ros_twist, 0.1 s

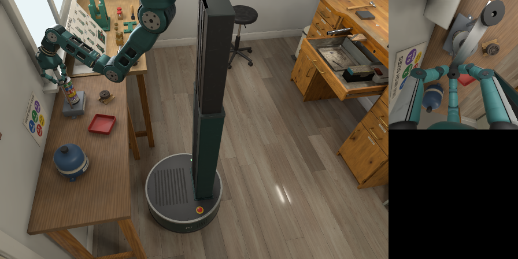R 556 -166 224, 0 0 -100, -100 -2 0, 20, tips 0 -18 151, 17 10 152, -15 9 151. Base. Camera 84 871 1048, -10 -63 -77, -99 13 2

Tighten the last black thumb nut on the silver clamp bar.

twist: {linear: {x: 0.000, y: 0.000, z: 0.000}, angular: {x: -0.02, y: 0.03, z: -0.32}}
gripper: {position: 0.005}
thumb: {thumb_x: 0.000, thumb_y: 0.000, thumb_z: 0.000}
index: {index_x: 0.000, index_y: 0.000, index_z: 0.000}
middle: {middle_x: 0.000, middle_y: 0.000, middle_z: 0.000}
cmd_vel: {linear: {x: 0.000, y: 0.000}, angular: {z: 0.00}}
